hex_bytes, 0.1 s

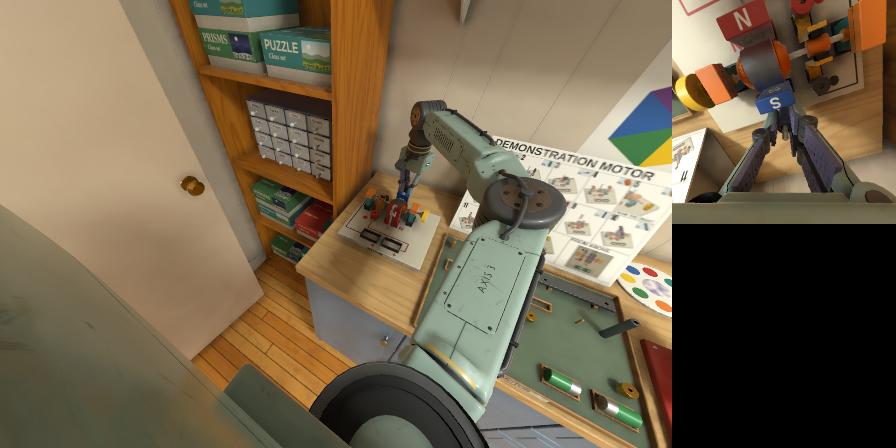R 238 469 606, 0 100 0, -63 0 78, 13. Base. Camera 561, 0 72 69, 100 0 0

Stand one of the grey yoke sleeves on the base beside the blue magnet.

7FD8097FF814812801CEB800800800
